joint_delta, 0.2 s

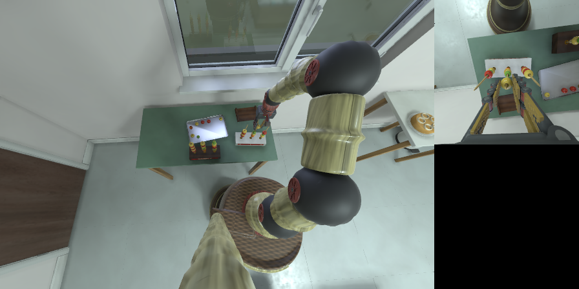R joints -3 14 42 97 1 27 -7, 523 32 234, 0 0 -100, -17 99 0, 29. Torso joints 378. Base. Camera 33 202 1083, 35 6 -93, 18 -98 0

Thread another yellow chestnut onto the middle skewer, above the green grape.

R498533518484501462501495 B500500500
